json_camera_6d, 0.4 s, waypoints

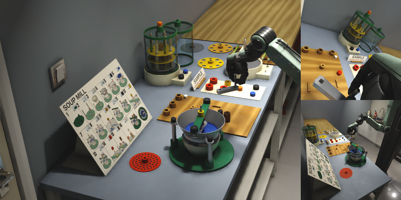R 337 -70 1848, 3 86 51, -39 -46 80, 0, tips 22 43 129, 25 64 131, 9 54 76, -14 51 67. Base. Camera 1059, -6 -87 -49
{"arm": {"position": [0.337, -0.070, 1.848], "rotation": [-0.919, 0.222, -0.325, -0.393, -0.458, 0.797], "gripper": 0.000, "thumb": [0.022, 0.043, 0.129], "index": [0.025, 0.064, 0.131], "middle": [0.009, 0.054, 0.076], "ring": [-0.014, 0.051, 0.067]}, "base": [0.000, 0.000, 0.000]}

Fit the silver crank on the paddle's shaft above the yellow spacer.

{"arm": {"position": [0.271, -0.078, 1.773], "rotation": [-0.666, 0.363, -0.652, -0.746, -0.309, 0.590], "gripper": 0.000, "thumb": [0.024, 0.058, 0.121], "index": [0.028, 0.049, 0.122], "middle": [0.009, 0.054, 0.076], "ring": [-0.014, 0.051, 0.067]}, "base": [0.000, 0.000, 0.000]}
